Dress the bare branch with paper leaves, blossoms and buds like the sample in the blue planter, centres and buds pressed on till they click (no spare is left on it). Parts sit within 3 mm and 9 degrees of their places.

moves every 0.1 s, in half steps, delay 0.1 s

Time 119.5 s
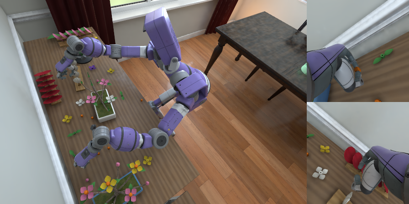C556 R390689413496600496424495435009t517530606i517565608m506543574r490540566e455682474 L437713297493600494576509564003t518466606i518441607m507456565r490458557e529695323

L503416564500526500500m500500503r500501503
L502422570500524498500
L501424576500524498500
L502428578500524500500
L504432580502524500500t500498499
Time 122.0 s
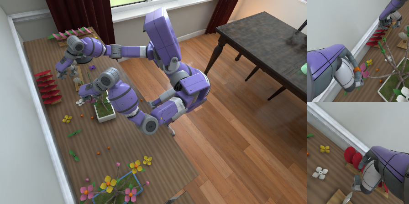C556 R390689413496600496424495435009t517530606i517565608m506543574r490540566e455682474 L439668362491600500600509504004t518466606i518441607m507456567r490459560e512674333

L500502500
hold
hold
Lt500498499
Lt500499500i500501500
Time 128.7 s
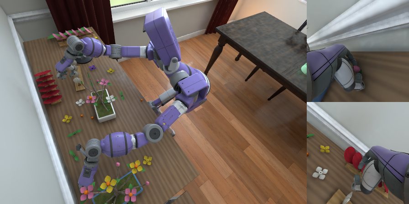C556 R390689413496600496424495435009t517530606i517565608m506543574r490540566e454682474 L442728274498600492521509597012t518472606i517434608m507456574r490460566e521686327

Lt500497501i501505500
hold
Lt500496500
Lt500498500
Lt500500499i500503499m500500499
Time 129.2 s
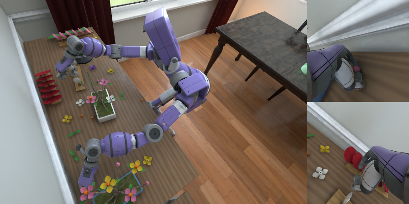C556 R390689413496600496424495435009t517530606i517565608m506543574r490540566e454682474 L442728275498600491521509597007t518469607i518439608m507456574r490460566e521686327

Lt500498498i500505497m500500497r500500497
Li501505497
Lt501495498i501505498m500500497r500500497
Lm500500497r500500497
Lm500500497
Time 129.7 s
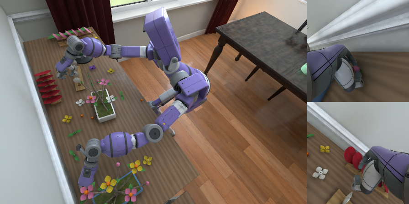C556 R390689413496600496424495435009t517530606i517565608m506543574r490540566e454682474 L442728274498600491521509597005t518468606i518441607m507456571r490460563e521686327

Lt500498499m500500497r500500497
Li500503499m500500497r500499497
L500496502500502500500t499500500i500502500r500499498
L498474502500504500500t499501500m499500500r500499501
L499448506500508500500m500500502r500500502
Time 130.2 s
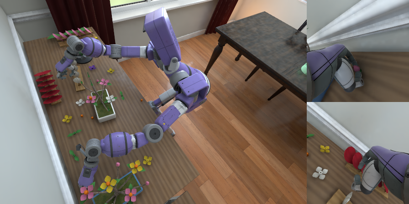C556 R390689413496600496424495435009t517530606i517565608m506543574r490540566e454682474 L442727275498600491522509597004t518467606i518440608m507456566r490459558e521686326

L494424521500514500500t500501500m500500503r500500503
L491416535500520500500i500501499m500500504r500501503e511468484
L485410552500522500500
L483418562500522500500m500500502r500500502
L480424569500522500500t500498499i501503499
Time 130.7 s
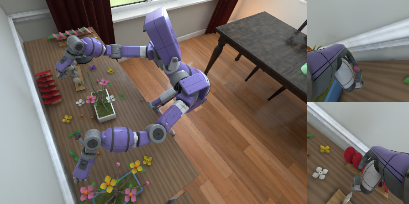C556 R390689413496600496424495435009t517530606i517565608m506543574r490540566e455682474 L440708282497600491535509593006t518469606i518440608m506457570r490460562e523679323

L479430573500522498500t500497499i501504499m500500499r500500499
L478436579500520498500m500500497r500500497
L477438583502520500500t500499499
L476442587502522500500i500502499e478470518
L478444587500520500500
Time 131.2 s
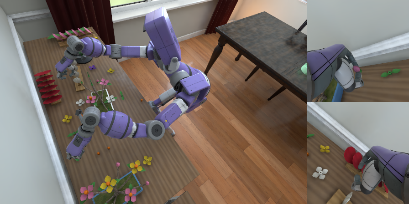C556 R390689413496600496424495435009t517530606i517565608m506543574r490540566e455682474 L434689303495600492553509584005t518468606i519441608m506457568r490459561e519673326

L478448589500520500500t500501500i500501499m500500501r500500501
L477452591500520500500m500500502r500500502
L479454594500520500500m500500503
L479458592500520498500t500499500i500502499r500500502
L481462592502520498500t500497499i500503499m500499500r500499500
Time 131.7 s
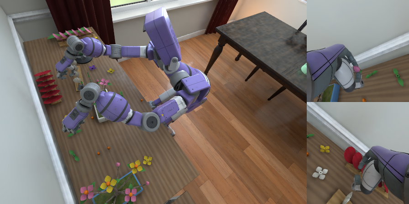C556 R390689413496600496424495435009t517530606i517565608m506543574r490540566e455682474 L428675327494600493568510572006t518469606i518441608m507457570r490459562e512666333

L480464596502520500500m500500498r500499498e476474540
L482466598500520500500m500500497e477472542
L484470599500520500500t500499500m500500498r500500498e479472543
L484476599500520500500e483470542
L486478601502520500500t499500500m500500501r500501501e485468542
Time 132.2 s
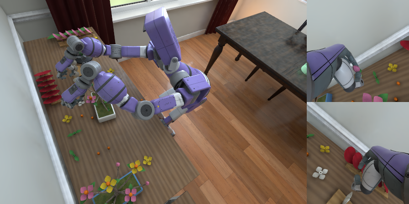C556 R390689413496600496424495435009t517530606i517565608m506543574r490540566e455682474 L423665354493600494581509558004t518468606i518441608m507456568r490458560e505659345

L487484604502522500500i500502499m500500502r500501502
L489492602500524500500m500500503r500501502
L492500598500524500500t500500499r500500502e488488538
L496512589500522500500m500500502r500500502e495484524
L499524565502518500500e498492508
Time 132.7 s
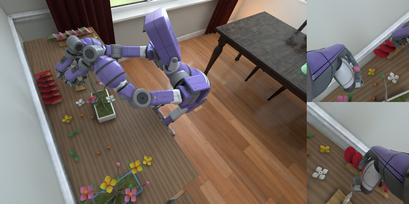C556 R390689413496600496424495435009t517530606i517565608m506543574r490540566e454682474 L420662382492600496591509540005t517468607i518441608m507456570r490460562e501653357

L501532537502514500500i500501500m500500502r500500501e502508492
L501522515500508500500i500502499m500500501e499512494
hold
Lm500500499
hold
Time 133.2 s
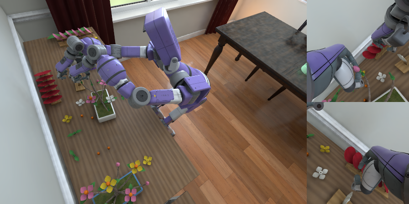C556 R390689413497600496424495435009t517530606i517565608m506543574r490540566e454682474 L420668391492600497595509530005t517469606i518441608m507457572r490459564e501653357

L500500498502500500500r500500499
L500506498504500501500t500499500m500500499
L500512500504500501500
L500512500504500503500r500500499
L500512500
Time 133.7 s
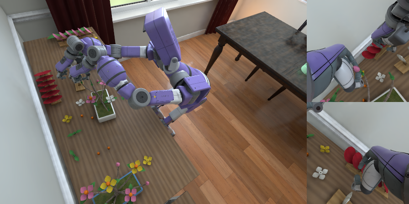C556 R390689413496600496424495435009t517530606i517565608m506543574r490540566e455682474 L420669391491600499595509530005t517468606i518441608m507457571r490459563e501655356

L500510500500500500500
L500508500r500500501
Li500501500m500500501
L500502500
Lr500500501
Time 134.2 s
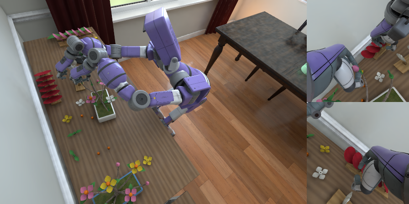C556 R390689413496600496424495435009t517530606i517565608m506543574r490540566e455682474 L420671391491600499595509530004t517468606i518442607m507457571r490459563e501656355

Lm499500501
L500498500t500501500r500500501
L500492500m500500501
L500484500
hold
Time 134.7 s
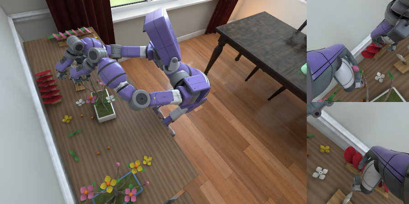C556 R390689413496600496424495435009t517530606i517565608m506543574r490540566e455682474 L420670391491600499595509530005t517469606i518442608m506457572r490459564e501656355

L500496500
hold
Lm500500501r500500501
hold
L500506500
L500510500498500500500
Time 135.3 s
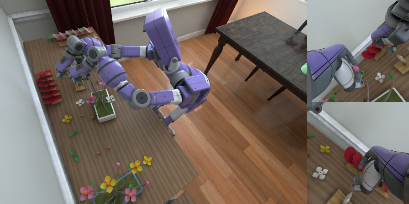C556 R390689413496600496424495435009t517530606i517565608m506543574r490540566e454682474 L420669391491600499595509530005t517469606i518442608m507457573r490459565e501655356

L500512500
L500510502
L500510500
L500508500
hold
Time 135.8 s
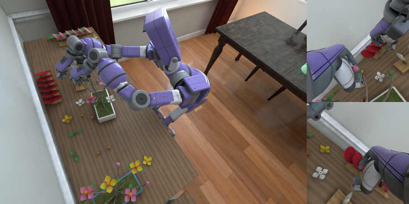C556 R390689413496600496424495435009t517530606i517565608m506543574r490540566e455682474 L420672391491600499595509530005t517469606i518442608m507457573r490459565e501657356

hold
hold
hold
hold
L500504500
L500506500
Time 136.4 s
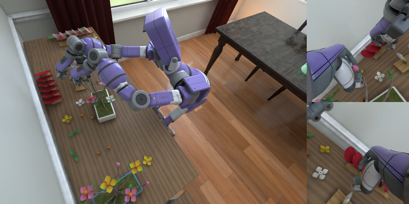C556 R390689413496600496424495435009t517530606i517565608m506543574r490540566e455682474 L420672391491600499595509530005t517469606i518442608m507457573r490459565e501657355

hold
Lt500498500i499497500m500499501r500500501
hold
hold
Li500499500
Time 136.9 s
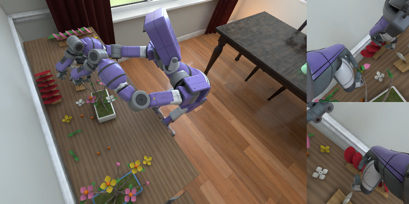C556 R390689413496600496424495435009t517530606i517565608m506543574r490540566e455682474 L420673391491600499595509530005t517467606i518439608m507456574r490459566e501657355

hold
hold
Li500501500
hold
hold
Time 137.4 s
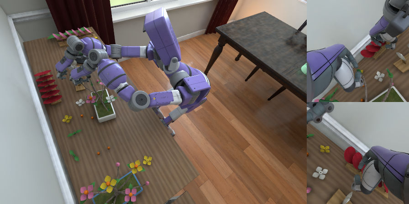C556 R390689413496600496424495435009t517530606i517565608m506543574r490540566e455682474 L420673391491600499595509530005t517467606i518439608m507456574r490459566e501657355

hold
hold
hold
hold
hold
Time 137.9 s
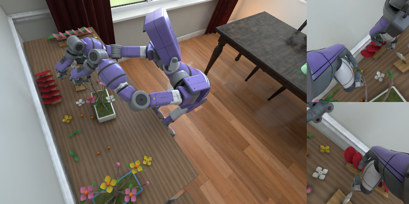C556 R390689413496600496424495435009t517530606i517565608m506543574r490540566e455682474 L420673391491600499595509530005t517467606i518439608m507456574r490459566e501657355

L500486500502498500500t500501500i500498500
L499472494504496501500t500503500i499496500
L493474474508488500500
L488486449514480501500i500498500
L485502422516472503500
